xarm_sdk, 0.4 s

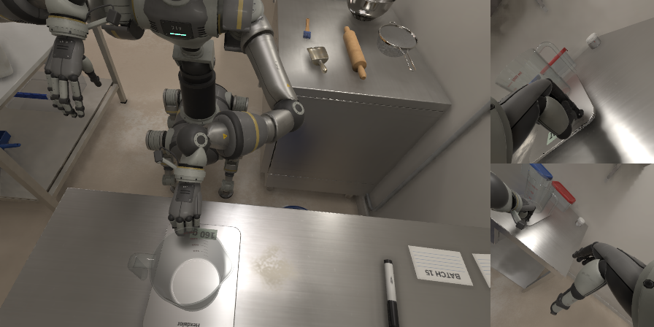R 586 -114 1103, 0 0 -100, 100 0 0, 81, tips 13 -10 103, 18 89 104, 3 90 105, -11 90 102, -24 88 86. L 793 105 929, 32 -1 -95, -95 0 -32, 0, tips 17 -37 67, 15 -40 105, 5 -36 62, -8 -34 56, -19 -32 50. Camera 1008 219 1488, -60 3 -80, -6 99 8
right.set_servo_cartesian([586.5, -114.2, 1103.1, -180.0, 0.0, 90.0])
right.set_gripper_position(850)
right.move_thumb(12.5, -10.3, 103.3)
right.move_index(17.8, 89.0, 104.3)
right.move_middle(3.3, 89.6, 105.3)
right.move_ring(-10.6, 89.9, 102.2)
right.move_little(-23.7, 87.8, 85.8)
left.set_servo_cartesian([792.9, 105.2, 928.7, -161.1, -0.4, -90.0])
left.set_gripper_position(0)
left.move_thumb(17.4, -37.0, 67.4)
left.move_index(14.7, -40.3, 104.7)
left.move_middle(4.9, -36.1, 62.1)
left.move_ring(-8.3, -34.0, 55.9)
left.move_little(-18.9, -32.4, 50.3)

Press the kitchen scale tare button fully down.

right.set_servo_cartesian([586.9, -114.2, 1103.0, -180.0, -0.1, 90.0])
left.set_servo_cartesian([790.0, 107.7, 952.1, -161.1, -0.4, -90.0])
left.move_thumb(17.8, -37.9, 67.9)
left.move_index(14.5, -41.7, 105.4)
left.move_middle(5.0, -36.1, 62.0)
left.move_ring(-8.2, -34.1, 56.0)
left.move_little(-18.8, -32.7, 50.7)
